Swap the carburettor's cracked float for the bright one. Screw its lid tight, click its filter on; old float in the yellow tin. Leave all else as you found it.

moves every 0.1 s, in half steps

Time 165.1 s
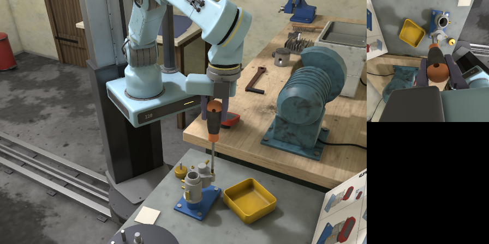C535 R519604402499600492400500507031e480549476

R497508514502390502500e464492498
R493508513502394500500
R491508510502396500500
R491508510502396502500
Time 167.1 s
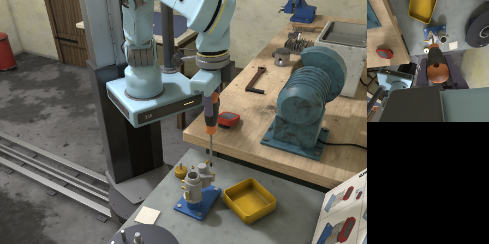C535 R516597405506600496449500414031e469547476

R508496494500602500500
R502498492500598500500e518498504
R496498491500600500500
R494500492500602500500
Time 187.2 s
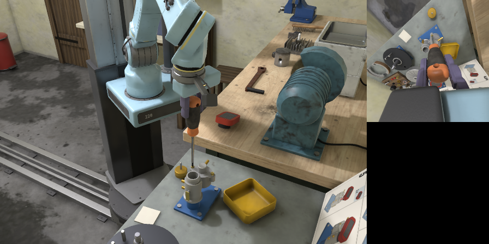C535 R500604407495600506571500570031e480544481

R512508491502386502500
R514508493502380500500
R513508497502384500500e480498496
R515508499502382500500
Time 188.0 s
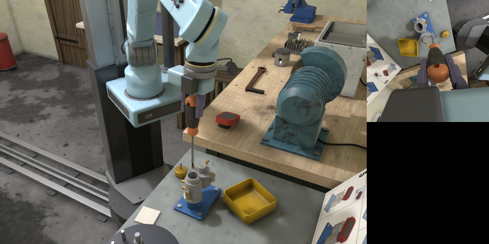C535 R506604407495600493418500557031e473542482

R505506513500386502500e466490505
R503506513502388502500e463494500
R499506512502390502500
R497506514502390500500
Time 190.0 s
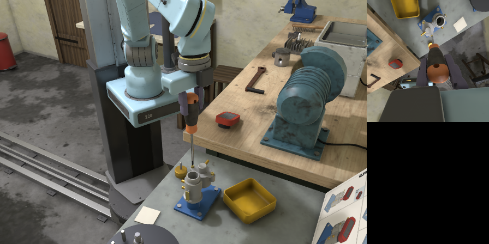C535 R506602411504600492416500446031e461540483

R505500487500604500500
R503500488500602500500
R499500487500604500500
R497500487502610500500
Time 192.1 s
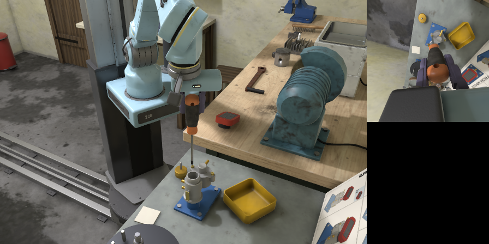C535 R499603409500600509600499502031e481543484

R500508500
R500516500500494500500
R501514494500456500500
R503512486500416500500
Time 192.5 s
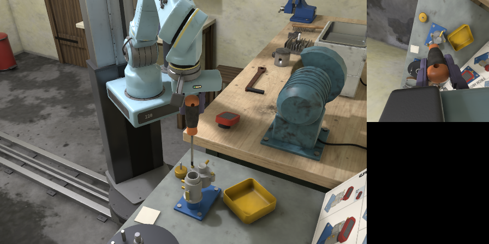C535 R499603409499600508599499516031e481543483

R506512483500396500500
R509512486500392500500
R511512488500386500500
R514512491500384500500e483502492
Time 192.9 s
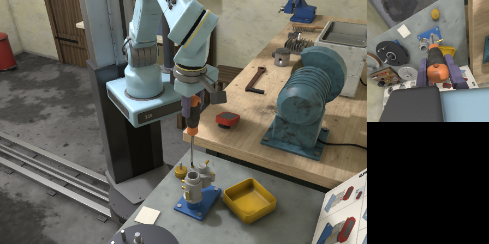C535 R500603406494600506565500576031e480545481

R516512493500384498500
R515512495502384498500
R516512500502384500500
R515512505502382500500
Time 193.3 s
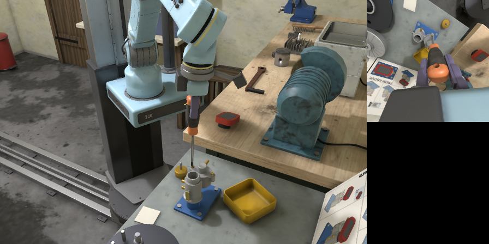C535 R504603406492600497472500596031e476544481

R513512507502382500500
R510512510502384500500
R508512512502384500500e465492500
R505512513504386501500e464494498
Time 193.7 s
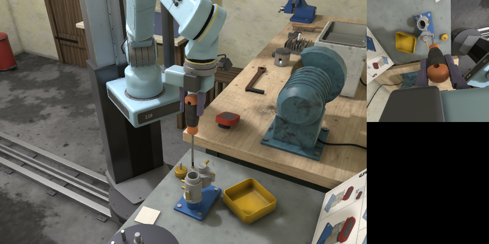C535 R507603408497600491408501540031e470541483

R501512513503390503500e466496498
R499512514502394502500
R495512513502394502500
R491512512502396502500
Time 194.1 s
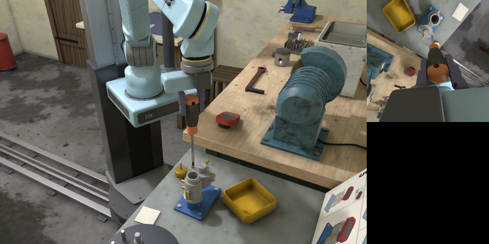C535 R507603411504600491408500461031e463540483

R490512510502398502500
R488512508502400502500
R487512505501402504500e467512484
R485512503500402502500
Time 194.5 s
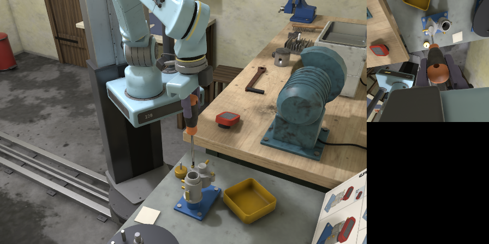C535 R505604413508600496461499408031e456541481

R484510500500404502500
R489502502500420500500
R496492499500460502500
R502484498500508500500
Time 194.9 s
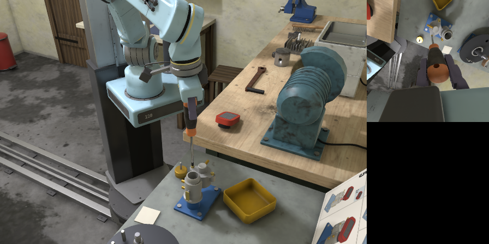C535 R503604413508600501513500401031e452543479

R508486500500554500500
R511496498500586500500
R513500495500596500500e524492512
R512498492500596500500e525494508
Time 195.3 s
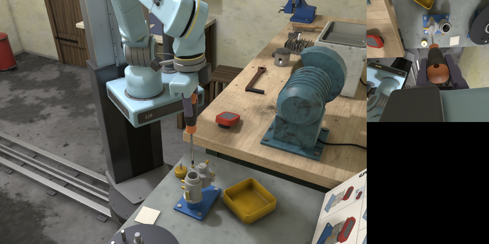C535 R504602413508600497468500405031e456541482

R508500492500598500500e529494507
R508500492500598500500e532496505
R507500489500600502500e534500504
R503500486500602500500e535504500
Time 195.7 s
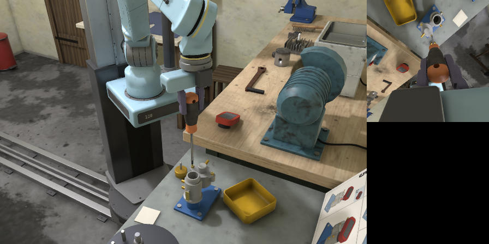C535 R506602410502600492408499462031e463540483

R501500486500604500500e533506497
R499500487500608500500e532508495
R497500487500610500500e530510493
R492500488500610500500
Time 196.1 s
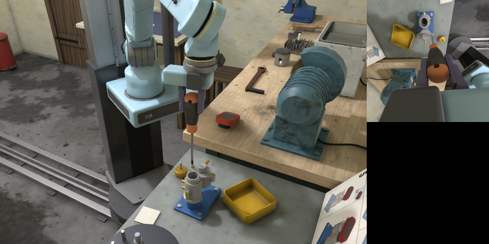C535 R506602407496600493409499541031e470542482

R488500489500616500500
R487500493500616500500
R487500495500614500500
R486500499500614500500
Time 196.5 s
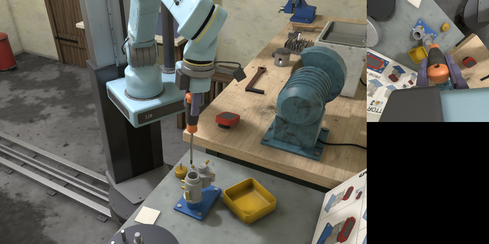C535 R504602405492600498474499597031e476544481

R485502503500614500500
R485500505498616500500e504502499
R488500508498614500500
R488498509500612498500
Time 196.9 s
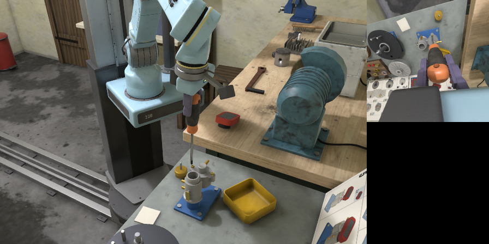C535 R501602406493600504548500588031e478545481

R493498513500612498500
R495500513500608500500
R497504514500600500500
R498510510500568500500
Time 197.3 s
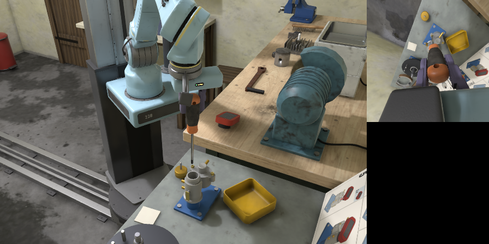C535 R499602409499600509597499523031e481543483

R499516504
R501514494500470500500
R503512486500422500500e488510483
R506512483500396500500e486512482
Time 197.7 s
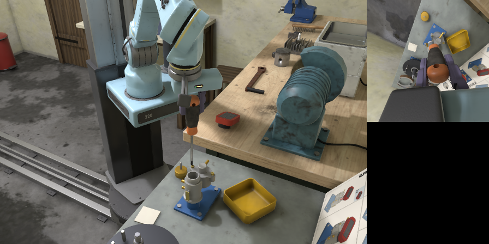C535 R499603408498600508595499531031e480544482

R507512485500392500500e489510485
R513512487500388500500e490508490
R515512489500382498500
R516512493500382498500
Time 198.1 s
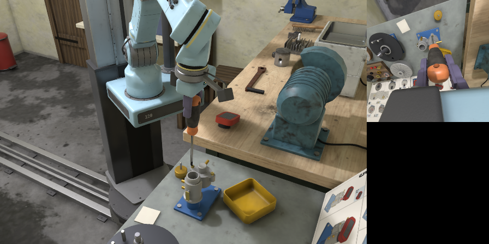C535 R501603406492600504542500591031e478545480

R517512496500380498500
R516514500502382498500
R516514504502384498500
R515514507502382500500e473492502
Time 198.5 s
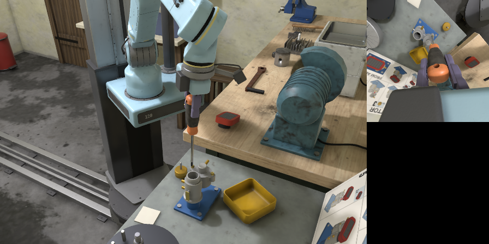C535 R504603406492600497466501594031e475543482

R514514509504382501500e469494499
R508512510504384501500e469494499
R505512513504386501500e467492501
R503512515504388501500e467494501
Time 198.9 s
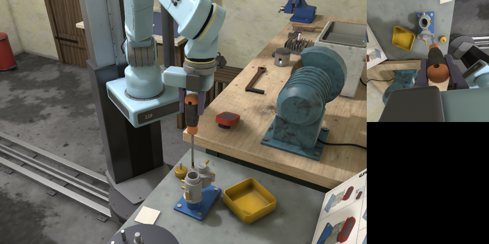C535 R507603408498600491403500524031e468541483

R499512514503390503500e467498499
R495512513503394503500e466502496
R491512512502394502500e465504492
R489512512502398502500e467506491
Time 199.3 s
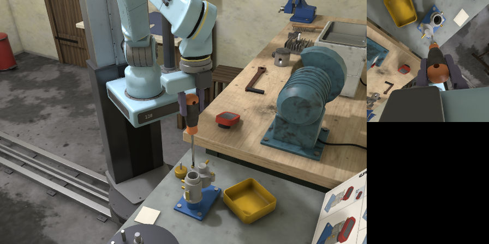C535 R506603411505600492415500447031e461540483

R488512508501398504500e468508487
R487512505501402504500
R485512503501402504500
R484512500500400502500
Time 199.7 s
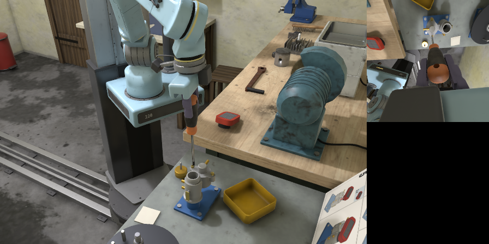C535 R504603413509600497474499403031e454541481

R484512498500410502500
R490512498500448502500
R497512497499480504500
R498512498
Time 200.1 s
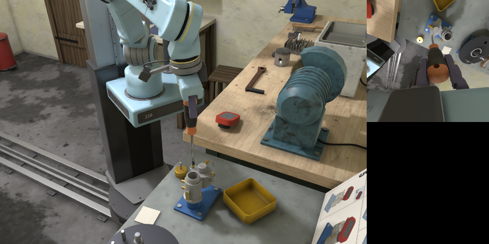C535 R503603413510600501515499401031e452543479

hold
R497510497500500502500
R500500498499504504500
R504492499499516504500
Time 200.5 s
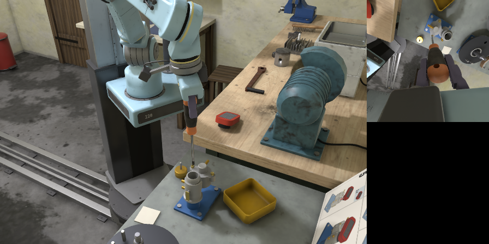C535 R503603413509600501515499401031e452543479

R509492498500548502500
R511494498500580500500e519492508
R513498495500594500500e521492509
R512500492500594500500
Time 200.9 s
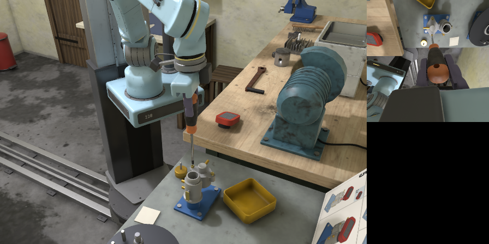C535 R505602412507600496463499407031e456541481

R510500492500596500500
R507500489500600500500
R507498489500602500500
R505500489500602500500
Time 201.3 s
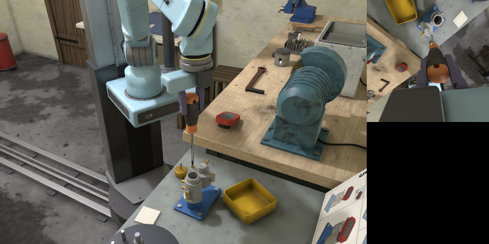C535 R507602410503600493409499459031e463540483

R503500488500602500500e528508494
R499500485500606500500
R495500485500610500500
R492500488500612500500
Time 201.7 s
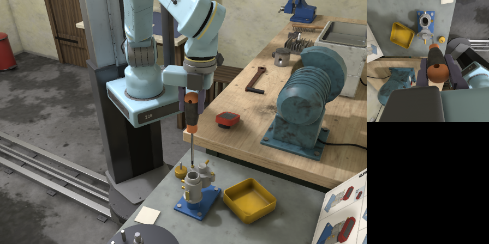C535 R507602408497600493404499527031e470542482

R490502490500614500500
R488500491500612500500
R487500495500616500500
R486500499500614498500e510508492
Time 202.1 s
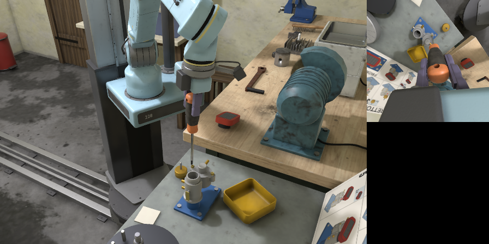C535 R504602406492600498469499595031e476544481

R484500500500616498500e505506495
R483500502500614500500e508502500
R488500508500610500500e509498504
R490500510500608500500e508496508
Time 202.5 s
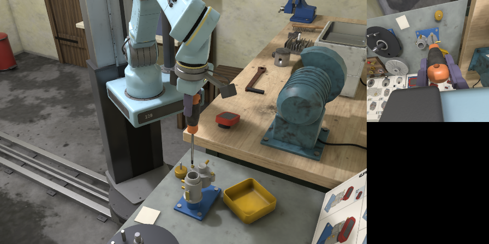C535 R501602406494600504543499590031e478545480

R491500512500610500500e508492512
R495500513500606500500e509490514
R497502514500606500500e511490517
R498502510498582500500e507492514
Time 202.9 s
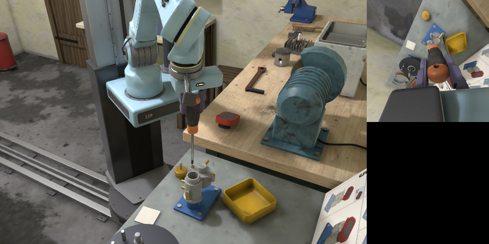C535 R499603409499600508598499520031e480543483

R499500506498540500500
hold
hold
hold
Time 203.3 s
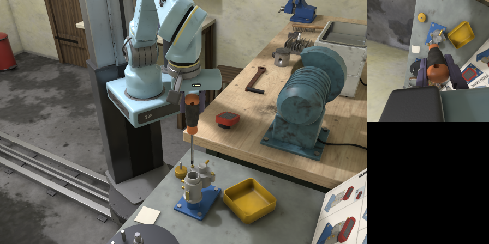C535 R499603410501600507600499502031e480542484

R500508500502500500500
R500516498
R500514498
hold
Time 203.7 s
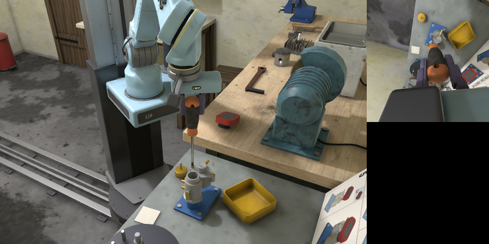C535 R499604409501600508600499502031e480543484

hold
R499508494502456500500
R501508488502410500500
R503508486502394500500
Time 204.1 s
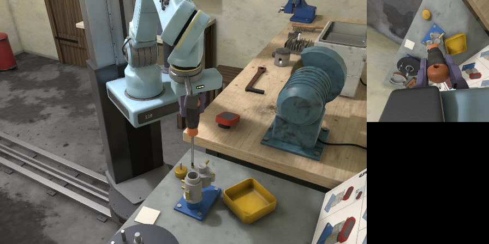C535 R500604408498600507590499544031e479544482

R507508487500390500500
R511508488500388500500
R512508491502386502500e488506489
R514508493502386502500
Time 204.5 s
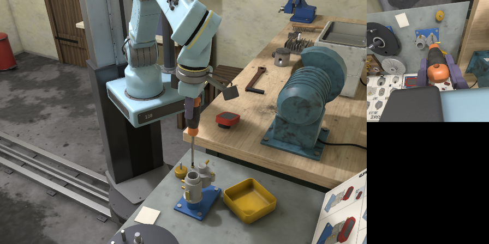C535 R502604406493600503526499596031e477545480

R513508497502382500500
R513508499500384500500
R514508503500382500500
R513508507502384502500
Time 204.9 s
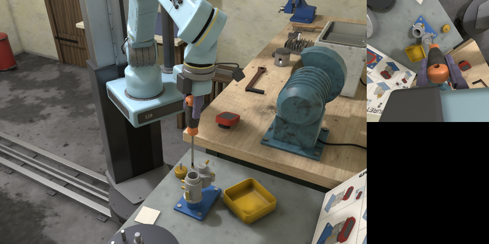C535 R505604406494600496442499582031e474544481

R510508509502384502500e472492504
R508508510500386502500e467490503
R504508511500386500500
R501508513500390500500
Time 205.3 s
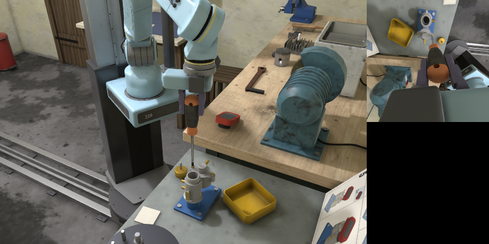C535 R507604409499600492400500509031e468541482

R499508512500394502500
R497508512500396502500
R493508511500394502500
R490506510500398500500e461504493
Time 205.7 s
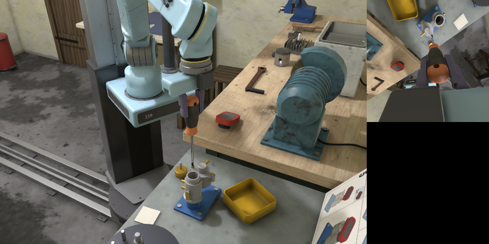C535 R506604412504600493423499436031e461540483

R488506508500400500500e459508489
R488506506500402500500e466510488
R489506504500402502500e470512487
R487506501500404500500
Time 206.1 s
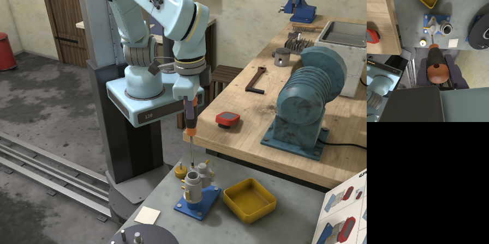C535 R504604413507600498487499401031e454542480

R488502499500418500500
R494492499
R502486500500508500500
R508488500500554500500
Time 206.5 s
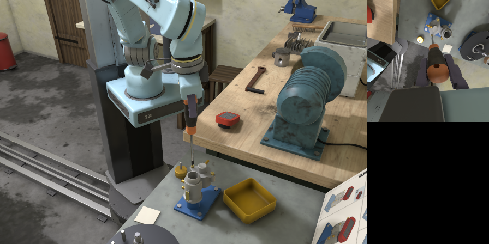C535 R503602413508600499502499400031e452543479

R511494496500584500500
R512498494500596500500
R510500494500596500500
R510500492500596500500e525496506
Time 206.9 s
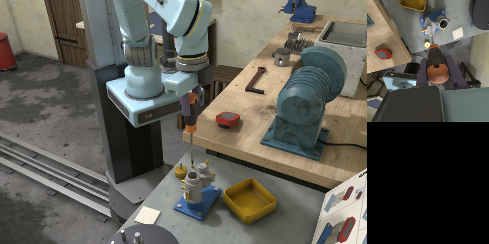C535 R506602412506600494436499424031e458540482

R509500490500600502500e528500502
R505500489500600502500e531502501
R505500487500602500500
R501500486500606500500
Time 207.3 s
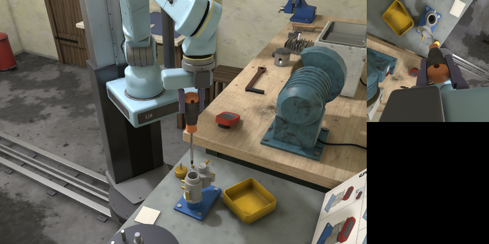C535 R507602409500600492400499491031e464541482

R499500485500608500500
R495500487500608500500
R492500488500610500500
R490500490500614500500
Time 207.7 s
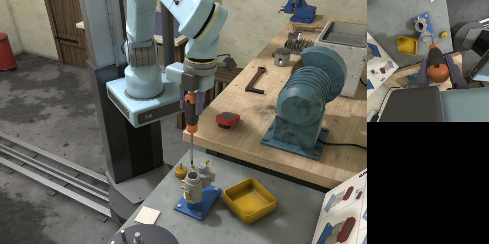C535 R506602406494600495427499568031e472543481

R487500493500614500500e516510491
R485500495500616500500e512510491
R484500498500616500500e513508495
R487500503500614500500e513506499
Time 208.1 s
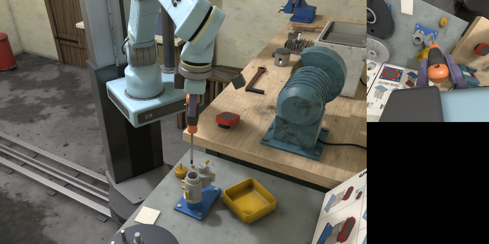C535 R502602405492600502507499600031e476545480

R487500505500612500500
R486500507500608500500
R490500510498608500500
R493498513498608500500
